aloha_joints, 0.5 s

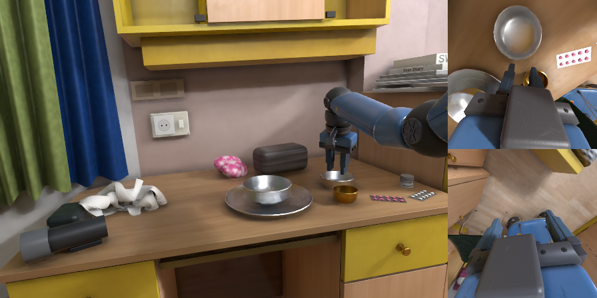R joints -25 36 71 0 -107 25, 584 19 758, 0 0 -100, 0 -100 0, 94. L joints 41 50 54 7 -90 -52, 602 635 812, 26 6 -96, -18 -98 -11, 32. Torso joints 532. Camera -253 445 1073, 79 58 -21, 58 -81 -7
[0.718, 0.865, 0.943, 0.124, -1.572, -0.900, 0.34, -0.435, 0.622, 1.246, -0.001, -1.869, 0.434, 1.00, 0.532]

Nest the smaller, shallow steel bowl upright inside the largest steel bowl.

[0.619, 0.940, 0.770, 0.131, -1.437, -0.840, 0.34, -0.436, 0.622, 1.247, -0.001, -1.869, 0.435, 1.00, 0.532]
